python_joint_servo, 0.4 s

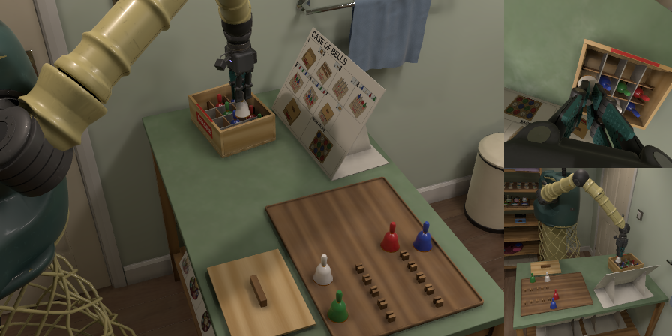R joints 121 -2 30 86 -36 -44 61, 795 52 184, 0 0 -100, 26 97 0, 8. Torso joints 737. Base. Camera -190 -1130 1125, 51 59 -62, 74 -67 -4
arm.servo_j([2.107, -0.036, 0.515, 1.507, -0.633, -0.762, 1.058])
arm.gripper.move(0.008)
torso.move(0.737)
base.move(0.000, 0.000, 0.000)

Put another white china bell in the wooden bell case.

arm.servo_j([2.089, -0.042, 0.506, 1.501, -0.635, -0.747, 1.057])
arm.gripper.move(0.006)
